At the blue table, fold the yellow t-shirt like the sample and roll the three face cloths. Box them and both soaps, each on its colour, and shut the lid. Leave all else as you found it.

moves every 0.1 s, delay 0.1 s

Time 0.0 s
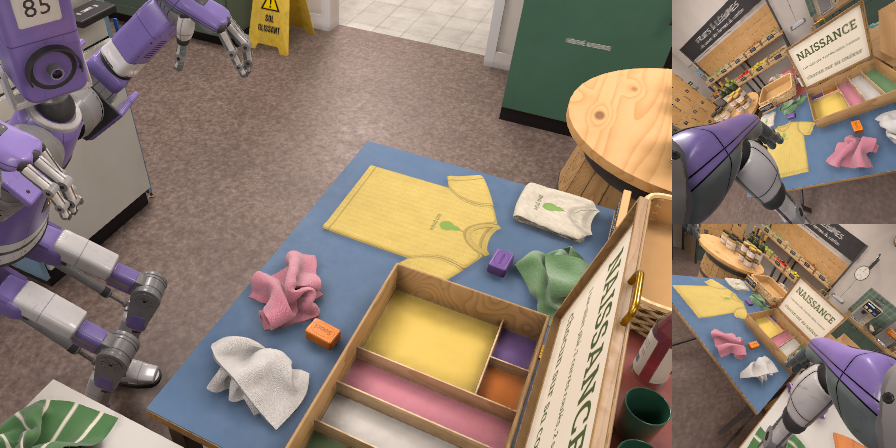C542 R393631409500600500599500487096t515488623i521606624m504606625r487607622e317633396 L442624491500600500401500513096t515512623i521394624m504394625r487393622e417618556

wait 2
R500501500 L500501500
Re499499497 Le502498502
Re499498496 Le502496503
Re499497495 Le502494504
Re499498494 L501502500e503494505
Re499497494 Le503493505
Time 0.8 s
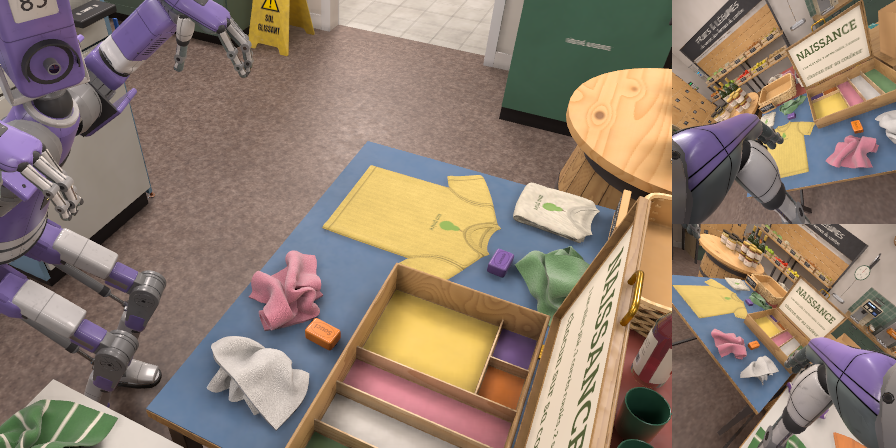C542 R393631410500600500599500487096t515488623i521606624m504606625r487607622e317633394 L442624491500600500401500513096t515512623i521394624m504394625r487393622e417616558

Re500498493 Le504492505
Re500498492 Le504492505
R500501500e501498492 Le503490506
Re501499492 Le503491506
Re502499492 Le503490506
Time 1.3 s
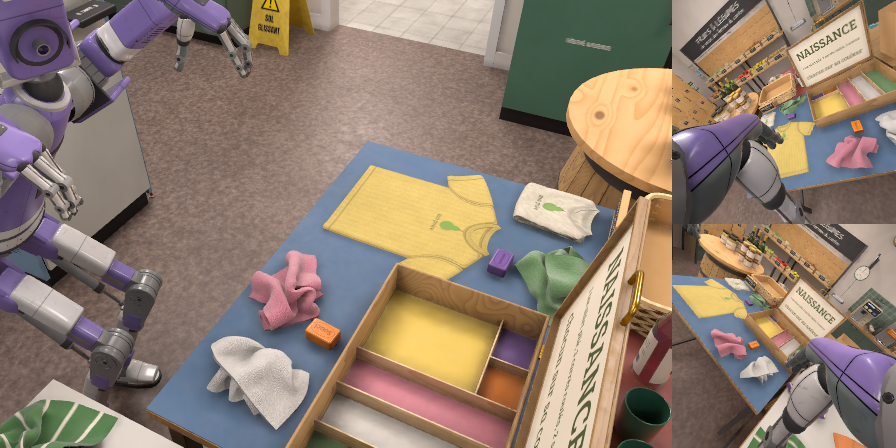C542 R393631410500600500599500487096t515488623i521606624m504606625r487607622e317632390 L442624491500600500401500513096t515512623i521394624m504394625r487393622e419612561

Re503499492 Le503490506
Re503499493 Le503490506
Re499496496 Le502489505
Re494492499 Le502490505
Re488487502 Le502490505
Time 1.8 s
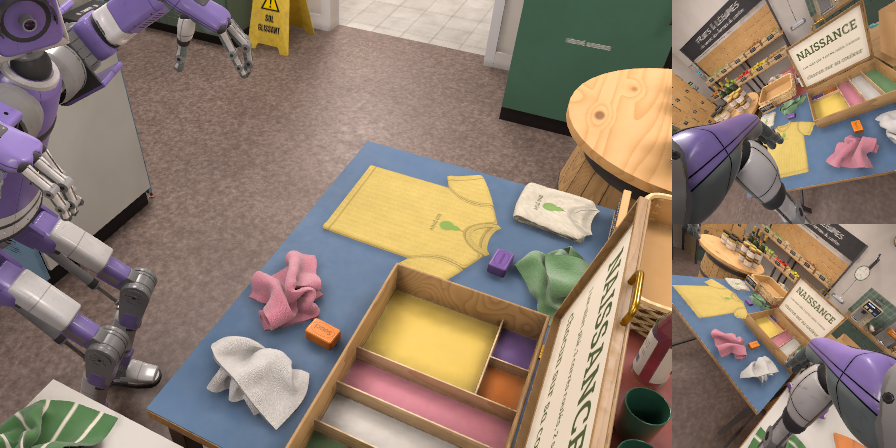C542 R393631410500600500599500487096t515488623i521606624m504606625r487607622e317630387 L442624491500600500401500513096t515512623i521394624m504394625r487393622e420606564

R500499500e484483504 Le502488505
Re483480505 Le501488505
Re484481505 Le500488504
Re487485504 L500500500e500491503
Re491488503 Le500493502
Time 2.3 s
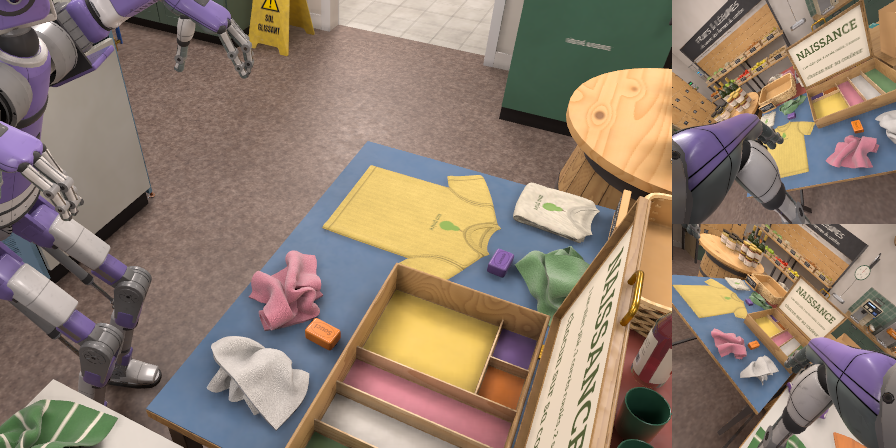C542 R393631410500600500599500487096t515488623i521606624m504606625r487607622e309621390 L442624491500600500401500513096t515512623i521394624m504394625r487393622e421601566

R500499500e493490502 L500498500e500493502
Re495492502 Le500494502
R500499500 L500499500
hold
hold
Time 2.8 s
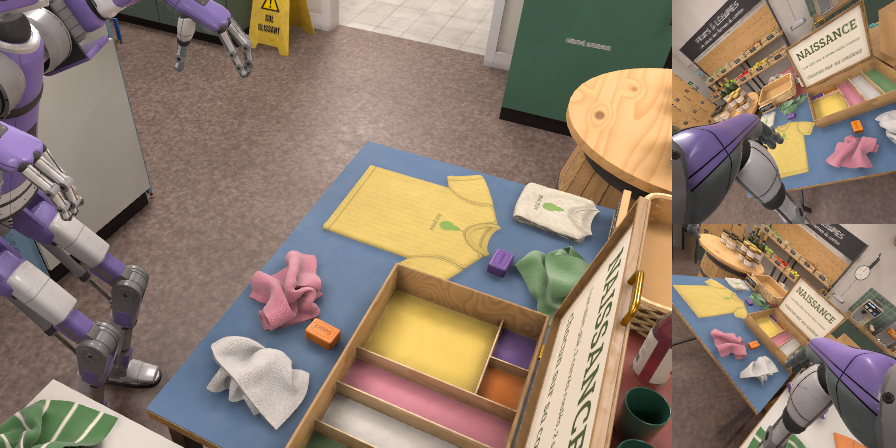C542 R393631410500600500599500487096t515488623i521606624m504606625r487607622e307618390 L442624491500600500401500513096t515512623i521394624m504394625r487393622e421599567

hold
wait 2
B501501499
B505504497
B510509495
B515513493
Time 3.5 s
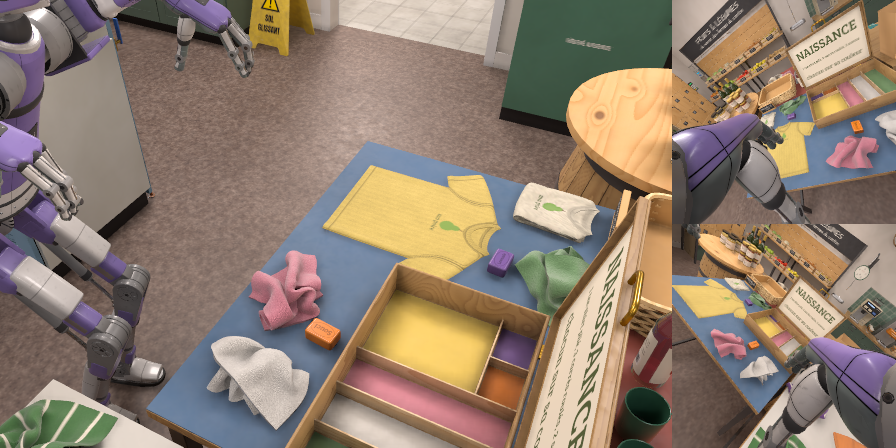C542 R394631410500600500599500487096t515488623i521606624m504606625r487607622e307618391 L443624491500600500401500514096t515512623i521394624m504394625r487393622e422599567

B520517490
B525521488
B528524486
B532527484
B536530482
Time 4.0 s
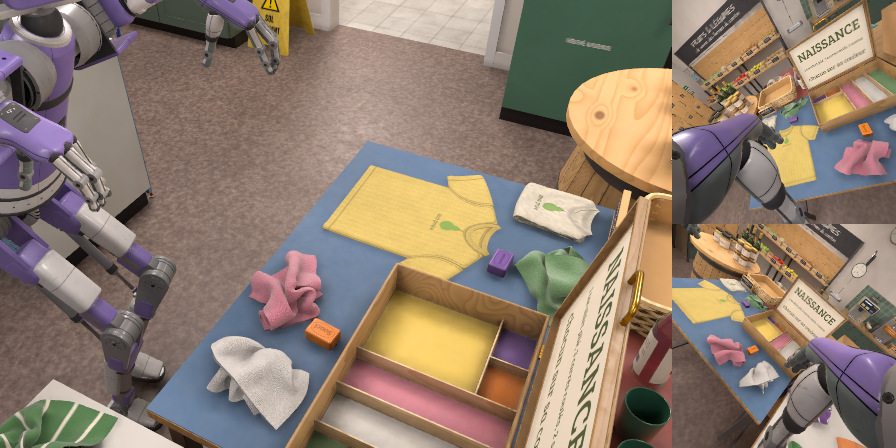C542 R403631416500600500598500483096t515488623i521606624m504606625r487607622e315618399 L455624495500600500402500517096t515512623i521394624m504394625r487393622e435598571

B539533480
R501500500 B542535479
B544536478
B545537478
B546539476
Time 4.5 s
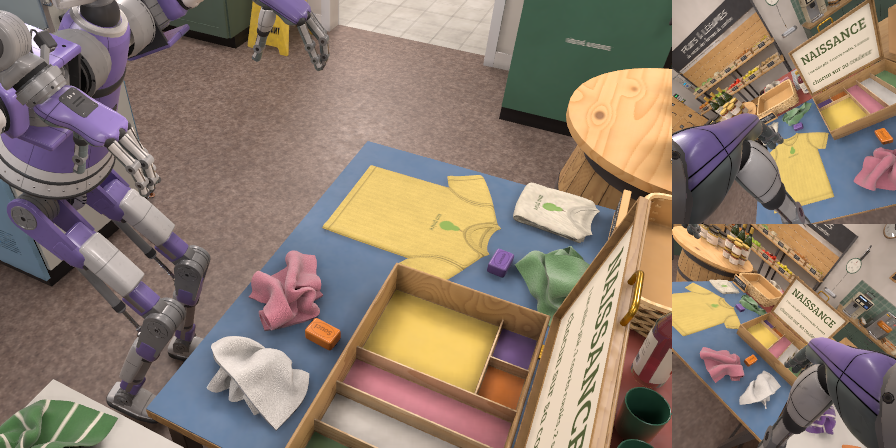C542 R419631425500600500597500475096t515488623i521606624m504606625r487607622e329618414 L477624500500600500403500525096t515512623i521394624m504394625r487393622e462598577

B547539476
B548540476
B547539477
B546538477
B544536478
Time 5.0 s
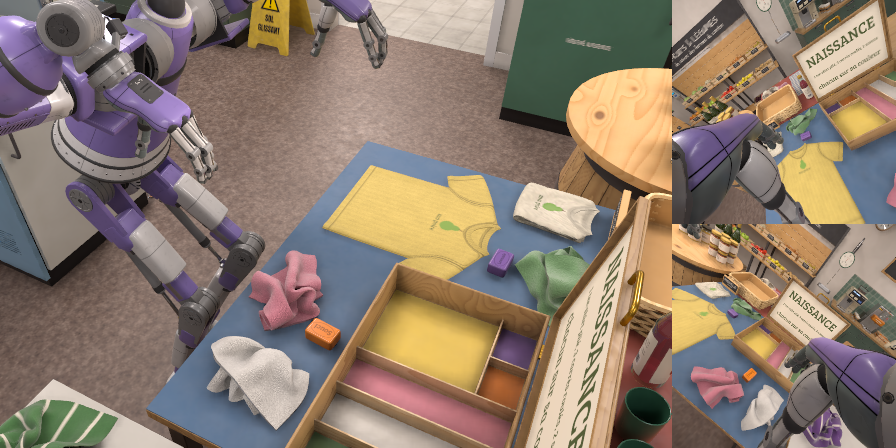C542 R441631434500600500594500466096t515488623i521606624m504606625r487607622e352618434 L506624504500600500406500534096t515512623i521394624m504394625r487393622e501598582

B542535479
B539533480
B537532481
B533528483
B530525485
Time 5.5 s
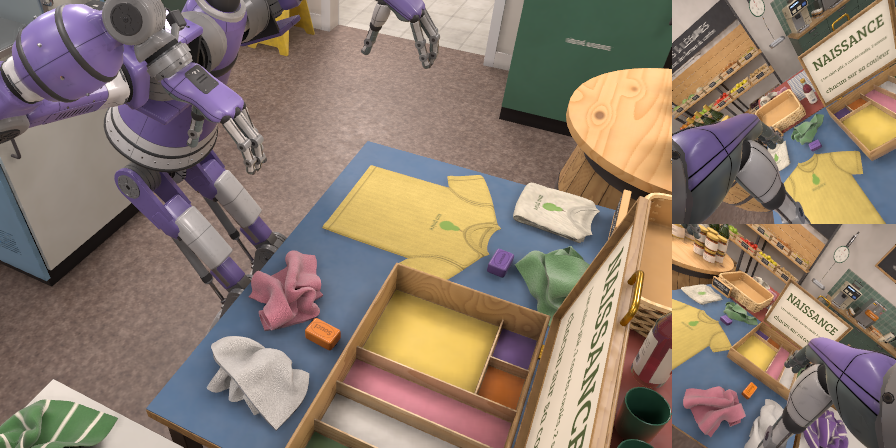C542 R456631440500600500592500460096t515488623i521606624m504606625r487607622e366618444 L526624505500600500408500540096t515512623i521394624m504394625r487393622e523598583

B527522487
B522519489
L499500500 B518515491
B512511493
B508507496
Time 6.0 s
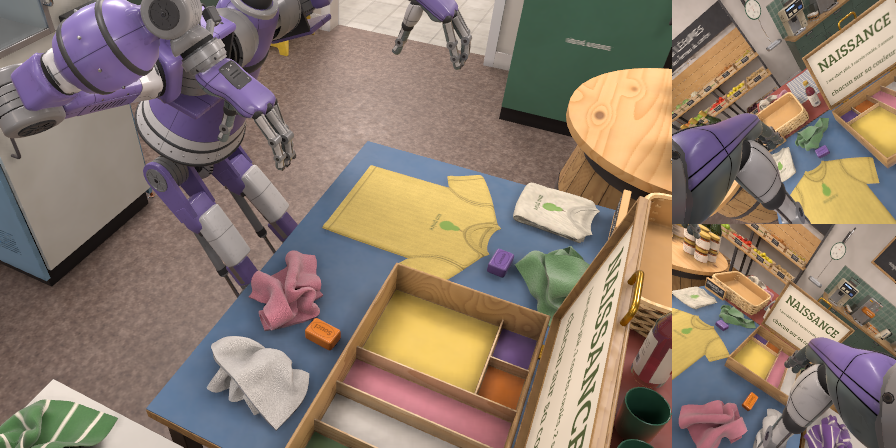C542 R467631443500600500590500456096t515488623i521606624m504606625r487607622e378618452 L539624505500600500410500544096t515512623i521394624m504394625r487393622e542599583

hold
hold
hold
hold
hold
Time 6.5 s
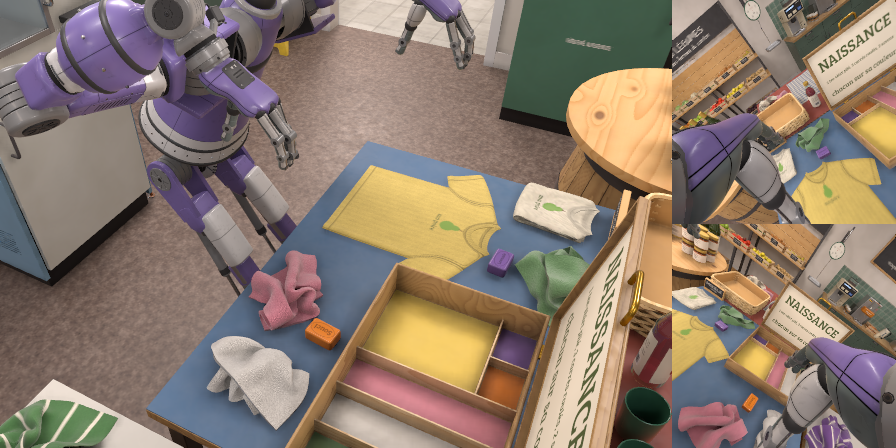C542 R467631443500600500590500456096t515488623i521606624m504606625r487607622e379618452 L539624505500600500410500544096t515512623i521394624m504394625r487393622e543599583

R502501501 L501501500m500501500r500501500
R507505502t500501500i500499500m500499500r500499500 L503506501t500499500i500501500e500498505
R514511504t500502501i500498501m500497500r500497500 L506512502t500498501i500502501m500502500r500502500e501498510
R522518507t500510503i500494502m500495500r500498500 L510519504t500490503i500506502m500504501r500502500e504504512
R529523510t500503501i500497501m500498500r500498500 L513525505t500497501i500503501m500503500r500503500e507511512
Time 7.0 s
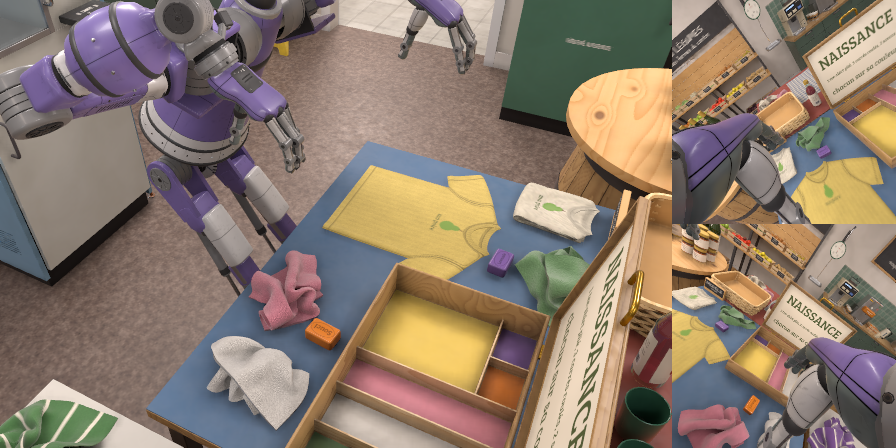C542 R472635445500600500590500456096t515492624i521603625m504603625r488604622e382619449 L541628506500600500410500544096t515508624i521397625m504396626r488395622e544599586

R533526511m500499500r500498500 L516529506
R534527511t500499500m500498500r500498500 L516530506t500501500m500501500r500502500
R534527511t500503500m500499500r500497500 L515530505t500497501r500502500
R533526511t500514503i500497501m500496501r500496500 L515529506t500486503i500503501m500504501r500504500
R533526511t500502500i500500499m500497500 L515529506t500498500i500500499m500504500
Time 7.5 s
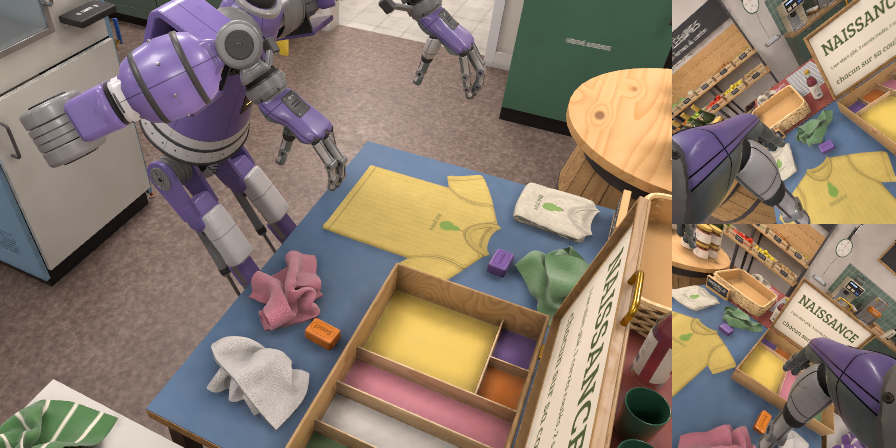C542 R489649451500600500590500456087t515498625i521598627m504600626r488600622e400626438 L549643509500600500410500544086t515502626i521402627m504399626r488400622e548608592

R534527512t500499499i500501499m500496500r500497500 L515530506i500499499r500504500
R534527511 L515530505t500505498i500497498m500503499e504514511
R533527510t500500499i500501498m500496500r500496500 L515529506t500500499i500499499m500504500r500503500
R533527511t500503501i500504499m500499500r500498500 L515530506t500498499i500501498m500503500
R533526511t501517502i500497501m500495500r500497500 L515529506t500492501i500497499m500502500r500502500
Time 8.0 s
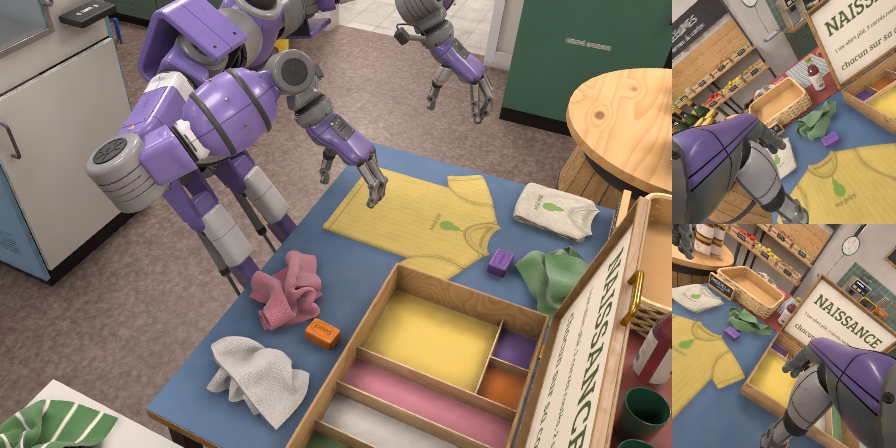C542 R507663457500600500590500456083t515498625i521597626m504595625r488595622e422640432 L557659512500600500410500544081t515502625i521406628m504405626r488405622e550616597

R534527511t500502500i500500499m500497500r500497500e537521501 L515530506t501476501i500506501m500507500r500503500
R533527511i500496499m500496500r500496500 L515529506t500497500i500498499m500504500r500504500
R533527511t500494498i500496498 L515530506i500504499
R533527511t500499499i500498499m500497500r500497500 L515530506t500501499i500497499m500503500r500503500
R534527511t500502500i500496500 L515530506t501480498i500507501m500508499r500503500
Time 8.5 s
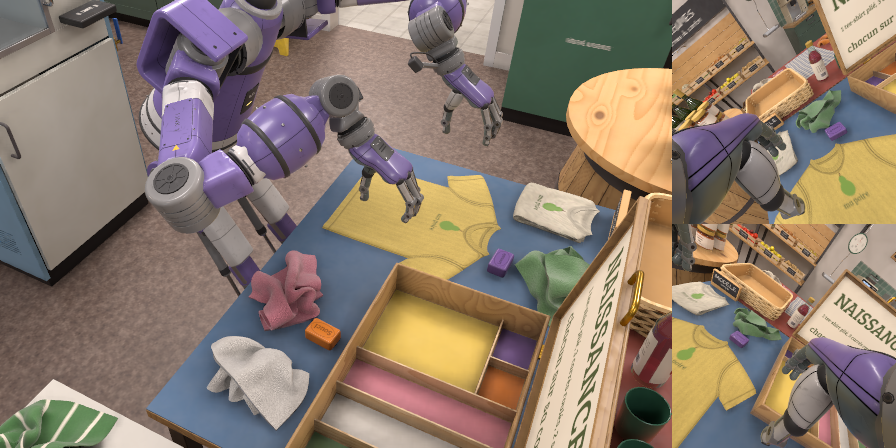C542 R524677462500600500590500456074t515502625i521591625m504590626r488591622e441652435 L565674515500600500410500544069t515494625i521407626m504411626r488409621e551626602

R534527511t500504500i500495500m500496500r500496500 L516530506t500499500i500501499m500503500r500504500e500513507
R533527511 L516529506i500505499e500512506
R533527511t500503500i500496500m500496500r500496500 L515528505t499509500i500504499m500500501r500503500e500513505
R533527511t500503500 L514530506m500501500e499516505
R534526511t500504500i500497500r500497500 L515530506i500500499m500503500r500503500e499514505
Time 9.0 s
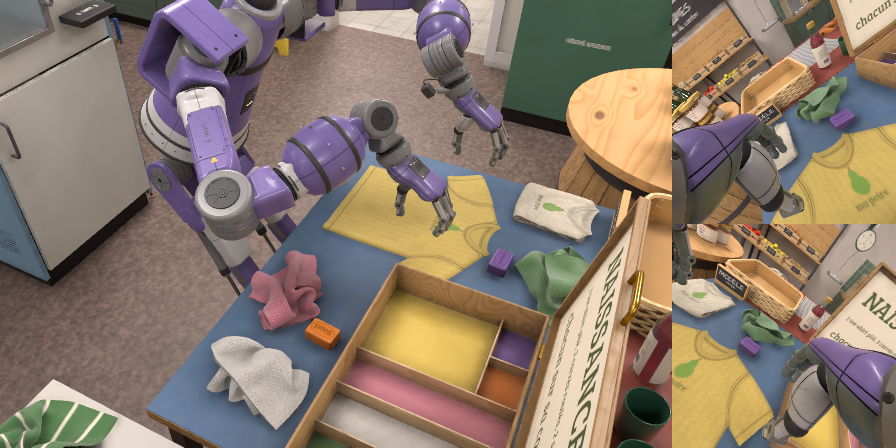C542 R541691469499600500590501456064t515506625i521585625m504585626r488585622e456661442 L572689518500600500410500544061t515491625i521415626m504415626r488414621e551633605

R533526511t501519499i500489500m500495499 L515529506t500501500m500500499
R531526510t500502500i500497500m500497500r500498500 L514528505t500491500i500504500m500503500r500503500
R526519508t500503500i500497500m500497500 L512521504t500499500i500503500m500502500
R519515506t499494500i500504500m500501500 L508517503t500492499i500506500m500503500
R510508503m500501500 L504509502t500501500i500501500m499500500
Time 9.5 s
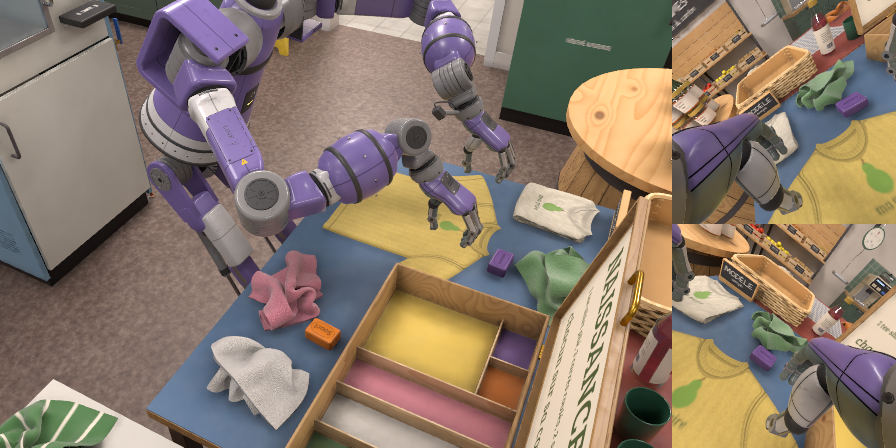C542 R555701473499600500590500456051t515514625i521579625m504581625r488583622e466666449 L579701521500600500410500544054t515487625i521417625m504418625r488417621e551638606

Ri500502500 Lt500502500m500499500
Lm500499500
hold
hold
hold
R500512500 L501511499
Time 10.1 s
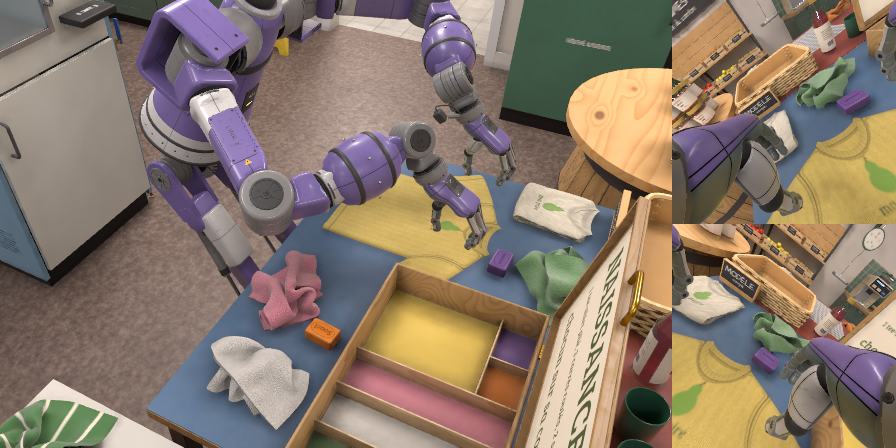C542 R556703474500600500590500456055t515512625i521582626m504582625r488583622e467667450 L579703521500600500410500544055t515488625i521418625m504418625r488418622e550640606

R501523500 L501523499
R502530501e497509504 L500530499e499513494
R502528500 L501528499e499510493
R501529500 L500529499
R501526500 L500527499
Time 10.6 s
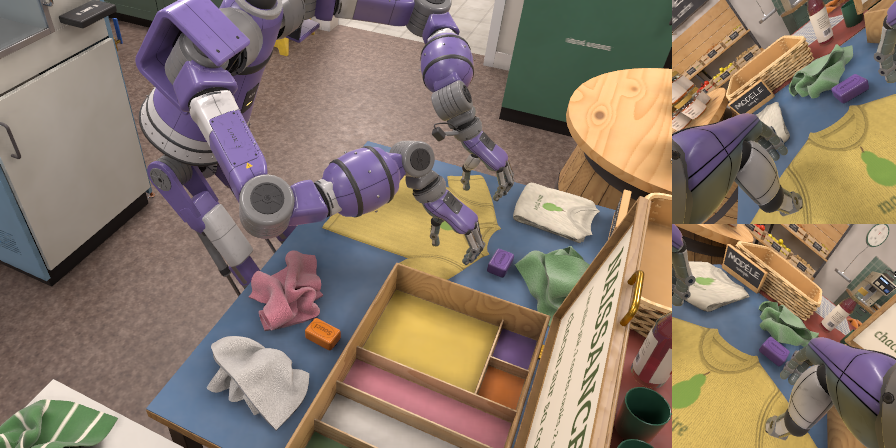C542 R557715474500600500590500456055t515512625i521582626m504582625r488583622e466670452 L580715520500600500410500544055t515488625i521418625m504418625r488418621e550644604

R501517500 L500518499
hold
hold
hold
R500502500 L500502500
R500504500 L500503500
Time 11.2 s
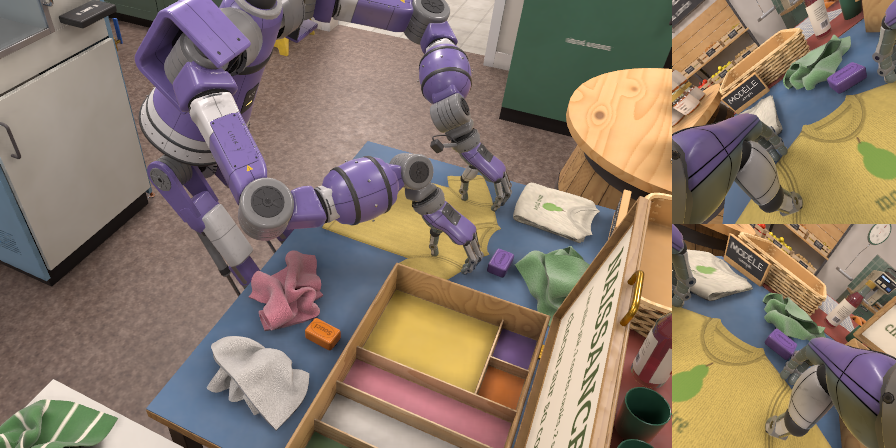C542 R557721474500600500590500456055t515512625i521582626m504582625r488583622e466673453 L580721520500600500410500544055t515488625i521418625m504418625r488418622e549648603

L500503500
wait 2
R500502500 L500502500
R500503500 L500503500
Rt501500500 L500503500
R500503500
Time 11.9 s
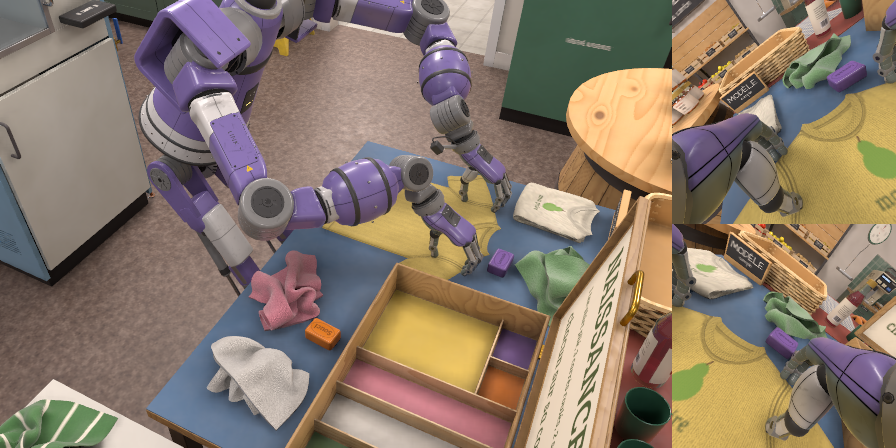C542 R557722474500600500590500456056t515512624i521582626m504582625r488583622e466673454 L580722520500600500410500544056t515489624i521418625m504418625r488418622e549649602

Li501500500
Lt501499500
Rt501502500i500498500m500498500r500497500 Lt501497500i500502500m500502500r500502500
Rt501511499i500494499m500497499r500494500 Lt501489499i500506500m500503500r500506500
Rt502522497i500488499m500494499r500494500 Lt502478497i499512499m500506499
Rt502528495i500485498m500492499r500495500 Lt502472494i500515498m500508498r500505500
Rt501516497i500491499m500493500r500494500 Lt501484497m500507499r500506500
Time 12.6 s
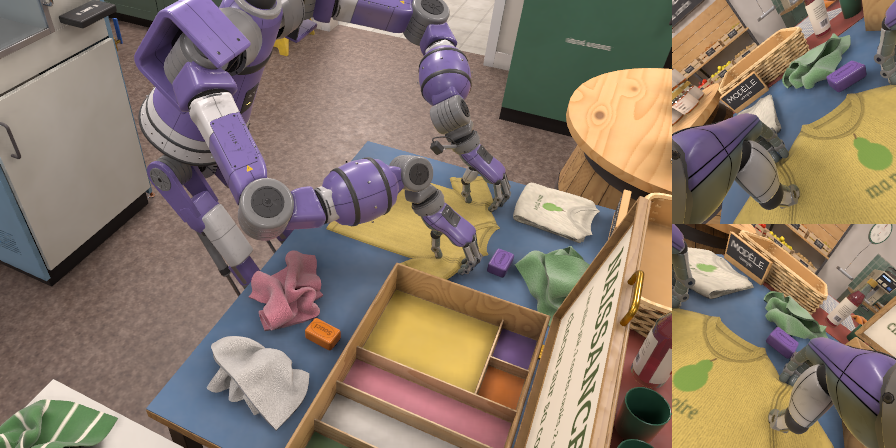C542 R557722474500600500590500456027t516531622i521570624m504576624r488576622e466673454 L580722520500600500410500544027t516469622i521429624m504424624r488424622e549649602

Rt500503500i500495500m500494500r500492500 Lt500497500i500505500m500506500r500508500
Rt499496502m500496500r500492500 Lt499505503m500504501r500508500
Rt499495502i500500501 Lt499506502i500499501
Rt499493502i500503501m500501501r499500500 Lt499508502i500497501m500499501r500499500
R499502500t499487502i500508501m500506501r500507500 Lt499513502i500492501m500494501r500493500
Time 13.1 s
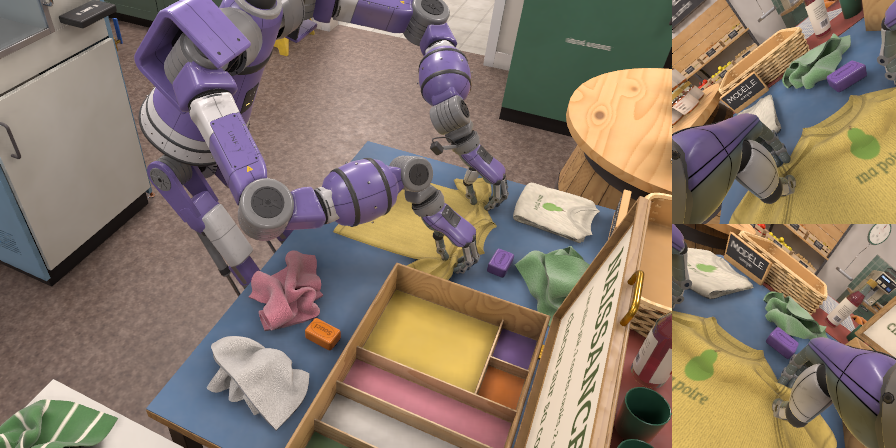C542 R557722474500600500590500456020t516533622i521566625m504570624r488567622e465674454 L580722520500600500410500544020t516468622i521434624m504430625r488433622e549649602

Rt499484502i500511501m500508501r500511500 Lt499515502i500489501m500492500r500490500
Rt500485501i500510500 Lt500514501i500490501m500494500r500492500
Rt500487501i500507500 Lt500512501i500493501
Rt500490501i501505500 Lt500509500i500495500
Rt500492500i501502500 Lt500507500
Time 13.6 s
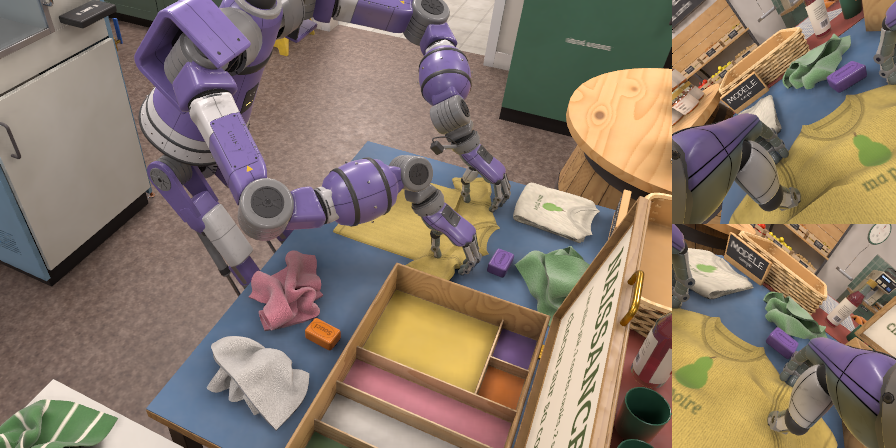C542 R557722474500600500590500456048t515516624i521579625m504578626r488578622e466673454 L580722520500600500410500544048t515485624i521422626m504422625r488422622e549649602

Rt500499500i500497500m500498500r500498500 Lt500501500i500499500r500502500
Rt500507500i500497500r500495500 Lt501488499i500506499m500503499r500506500
Rt501519498i499491499m500495499 Lt502475496i500514498m500506499
Rt502530493i499486498m500493498 Lt503464490i500520496m500509498
Rt503530491i499484497m500491498r500497500 Lt503472491i500516497m500509498r500503500
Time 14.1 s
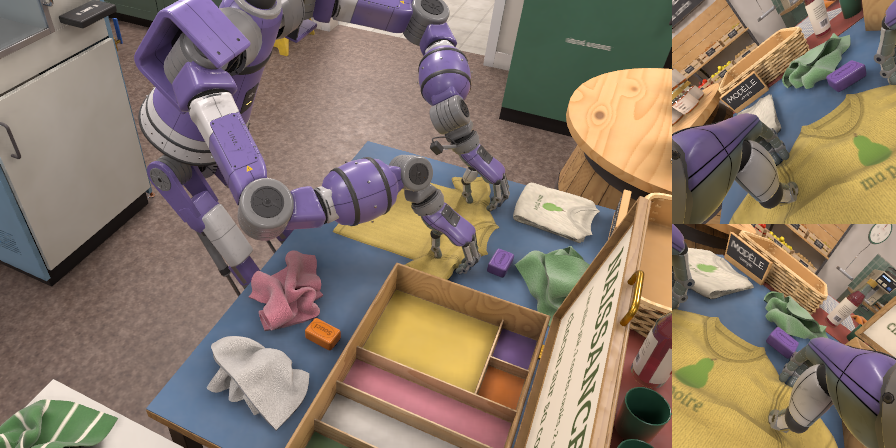C542 R557722474500600500590500456033t515526623i521573625m504574625r488574622e466673454 L580722520500600500410500544025t516469622i521431624m504427624r488427622e549649602

Rt501515496i500490498m500493499r500494500 L500501500t501490497i500508499m500507499r500506500
Rt500499502i500497500m500495500r500493500 Lt499504503i500502500r500507500
Rt499493504i500500501r500493500 Lt499507504i500501501m500502501r500507500
Rt499493503i500501501m500499501 Lt499507503
Rt499492503i500503501m500502501r500499500 Lt499508503i500498501m500498501r499500500
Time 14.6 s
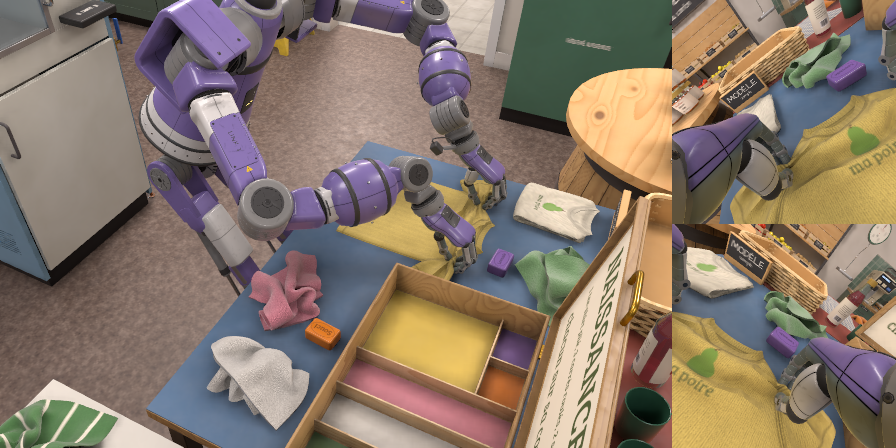C542 R557722474500600500590500456010t516539621i520563624m504565624r488564622e465674454 L580722520500600500410500544009t516461621i521438624m504435624r488437622e549649603

Rt499487503i501506501m500505501r500505500 Lt499512503i500493501m500495501r500494500
Rt499484503i501508502m500507501r500508500 Lt499515502i500490501m500493501r500491500
Rt499485502i500507501 Lt499514502i500491501
Rt500487501i500505500 Lt500512501i500493501
Rt500489501i500504500 Lt500509501i500495501
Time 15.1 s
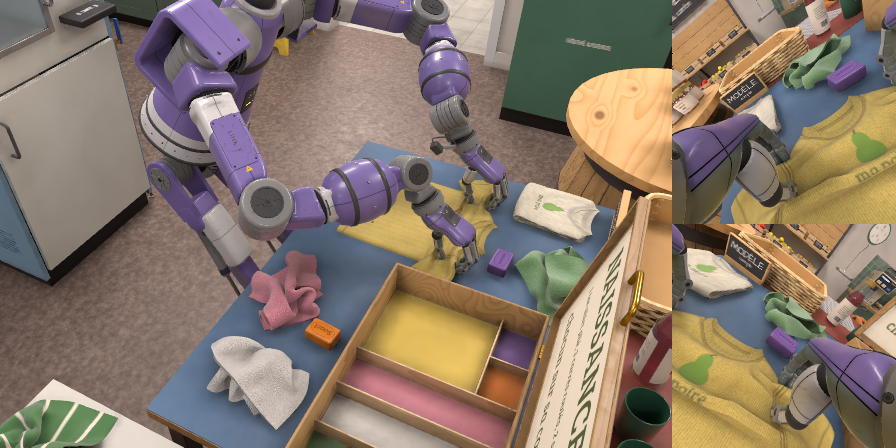C542 R557722474500600500590500456032t515525624i521572625m504572625r488572622e465673454 L580722520500600500410500544032t515476624i521429625m504428625r488428622e549649603

Rt500491501 Lt500508501
Rt500498501i500499501m500498500r500498500 Lt500501501i500501500m500502500r500502500
Rt500506499i500497499m500498499r500495500 Lt501489498i500505499r500505500
Rt501520496i500490498m500495499 Lt502476494i500513497m500506498
Rt503531491i499484496m500492498r500497500 Lt503466488i499518495m500509497r500504500
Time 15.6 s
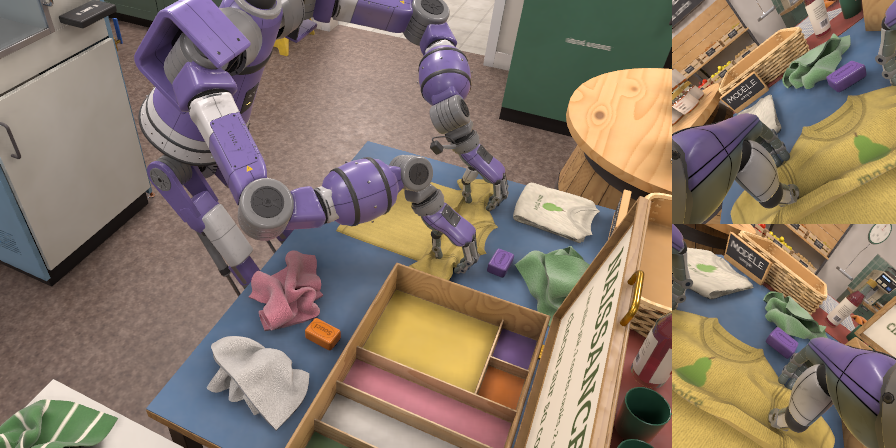C542 R557722474500600500590500456027t515527623i521569624m504569625r488568622e465673454 L580722520500600500410500544022t516469622i521433624m504431624r488432622e549649603

R500502500m500492498r500498500 Lt502479493i499512497m500507498r500503500
Rt501509498i500494499r500496500 Lt500497500i500504500m500503500r500504500
Rt500498501i500498500m500498500r500495500 Lt500504503i500501501r500504500
Rt499495503i500499501m500499501r500495500 Lt499506503m500500501r500505500
Rt499494502r500498500 Lt499506502i500500501r500502500
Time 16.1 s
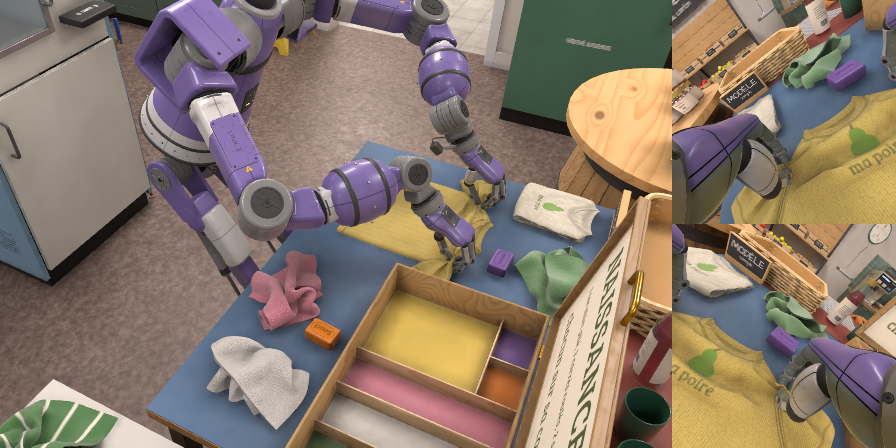C542 R557722474500600500590500456005t516542620i520561624m504562624r488562622e465674454 L580722520500600500410500544005t516459621i520440624m504437623r488438622e549649603

Rt499491503i500503501m500502501r500502500 Lt499508502i500497501m500498501r500498500
Rt499487503i501506501m500505501r500506500 Lt499512503i501493502m500495502r500494500
Rt499487503i501506501m500505501r500506500 Lt499512502i501492501r500494500
Rt499488502i501505501r500504500 Lt500510502i501492501m500496501r500496500
Rt499490501i500504500 Lt500508502i500494501
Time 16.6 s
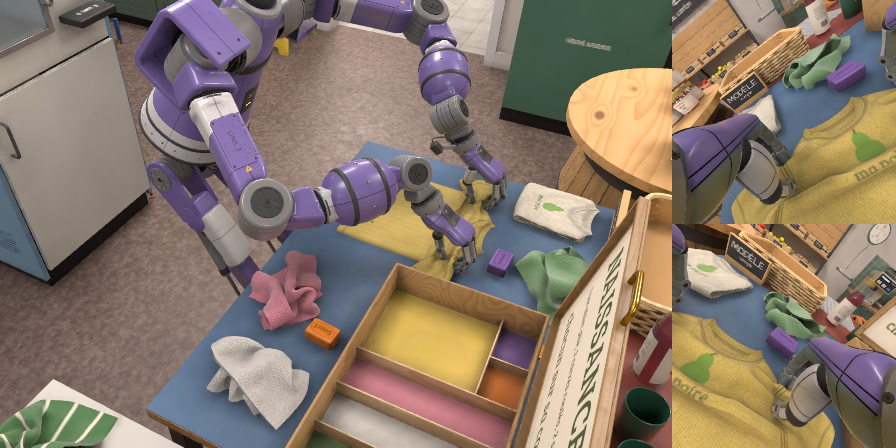C542 R557722474500600500590500456023t515529624i521567625m504567625r488568622e465673454 L580722520500600500410500544024t515472624i521434625m504433625r488432622e549649603

Rt500491501i500501500m500501500 Lm500497500
Lt500505501i500497501
L499503501i500498500m500499500
Rt500499500r500497500 Lt501497499i500502499r500504500
Rt501513497i499494499m500496499r500495500 Lt501488497i500507498m500503499r500505500
Rt503526492i499486496m500492497 Lt502478494i499512497m500506498
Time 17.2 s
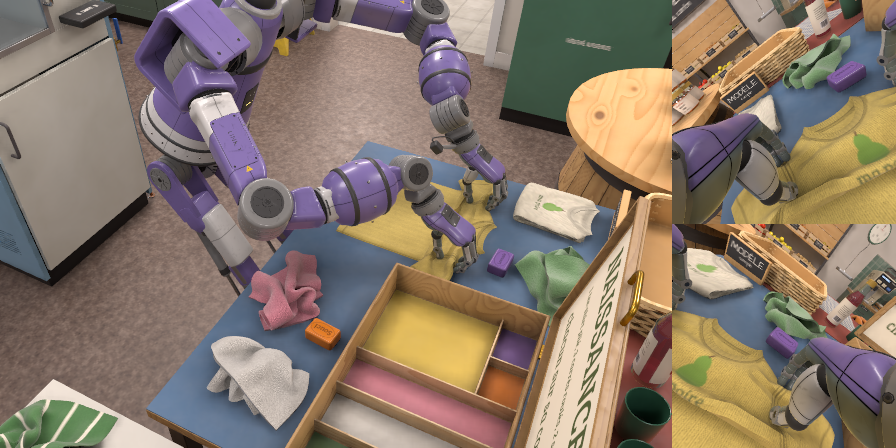C542 R557722474500600500590500456029t515525624i521568625m504568625r488568622e465673454 L580722520500600500410500544029t515475624i521430625m504431625r488433622e549649603

Rt504535485i499481493m500489496 Lt503471489i499516495m500508497
Rt504529485i500483493m500490496r500497500 Lt504469484i499518493m500509497
Rt502519491i500486495m500493498r500497500 Lt503479489i500514495m500507498r500502500
Rt503522489i499483494m500493498r500497500 Lt504477488i500517494m501506499r500503500
Rt502521490m501492498r500497500 Lt503479489m501506499r500503500
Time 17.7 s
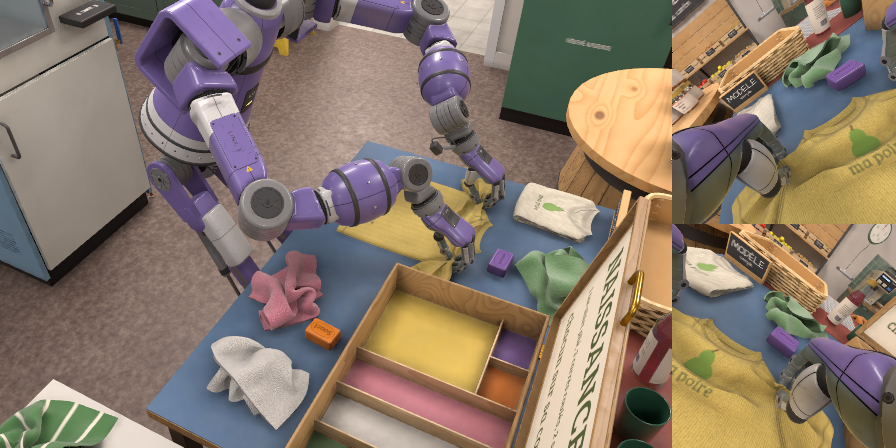C542 R557722474500600500590500456000t517545619i521560623m504560623r488561622e465674454 L580722520500600500410500544000t516454619i520440623m504440622r488437622e549649603

R500501500t503523487i499481492m501491497r500496500 Lt504478488i499519493m500507498r500503500
Rt503520490i500482493 Lt503481490i498518494r500504500
Rt503523487i500480492m500490496r500497500 Lt503478488i498519492m500507497
Lt503479489i498519493m501507498r500503500
Rt503527484i498478490m500489495 Lt505474485i499522491m501509497
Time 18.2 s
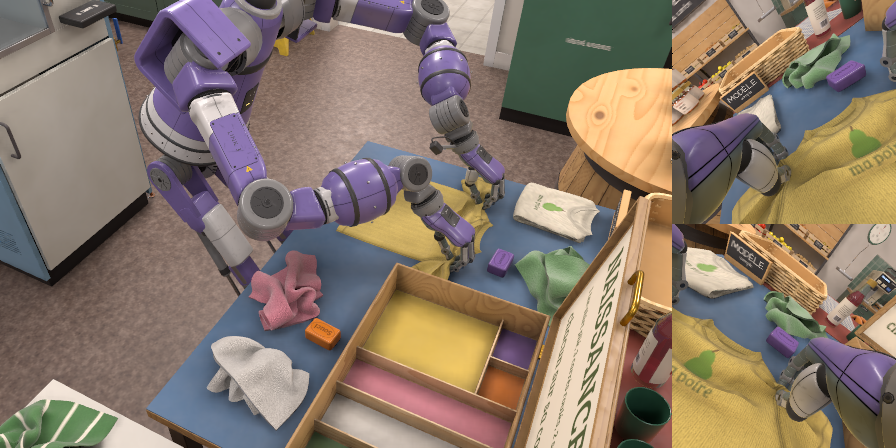C542 R557722474500600500590500456000t517545620i522560624m504559624r488557622e465674454 L580722520500600500410500544000t516453620i521440625m504441623r488443622e549649603

Rt503528483i497477490m500488495r500499500 Lt505472483i499523490
Rt503529483 L500502501t505471482i499524489m500510496r500501500
Ri497476490m501488495r500499500 Li500525489r500502500
R499502500t504530482i498475489r500498500 Lt507471482
Rm502487495 Lm501511495
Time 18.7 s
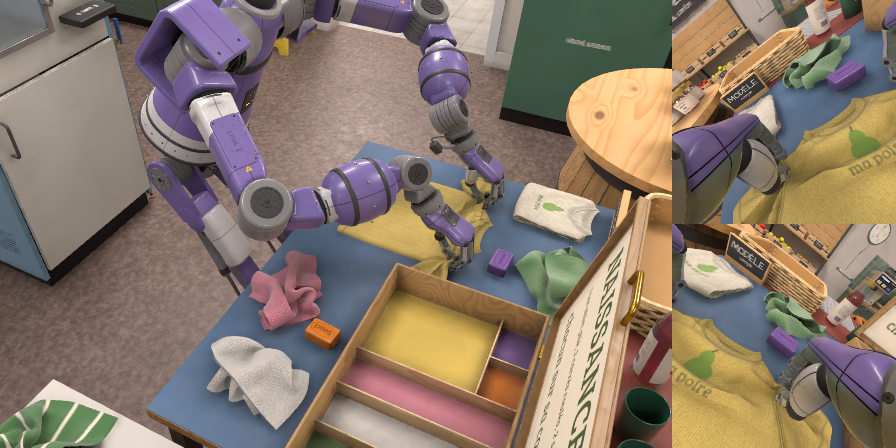C542 R557722474500600500590500456000t517545620i522560625m503557625r488555622e465674454 L580722520500600500410500544000t515453620i521441625m504442624r488445622e549649603

Ri498474488m501487494r500498500 Lt505470481i498525488
Rt503531481
Rm501487493 Lr500501500
Rr500499500 Lm501511495
Rt504531481 Li498526488
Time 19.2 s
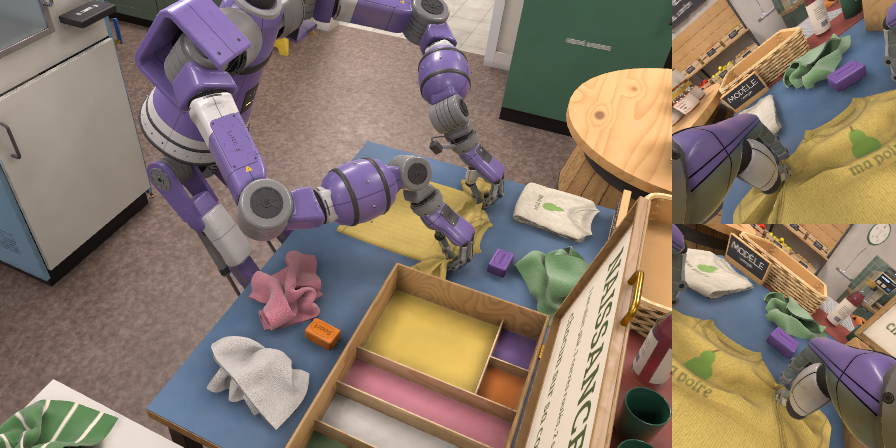C542 R557722474501600500590499456000t517546621i521560625m504557625r488552622e465674453 L580722520500600500410500544000t516452620i522441625m504443624r488446622e549649603

Ri499473488
hold
Rm501486493
R499501500t504532480 L500501501
R499499500 L499499501
R498495500 L499495501
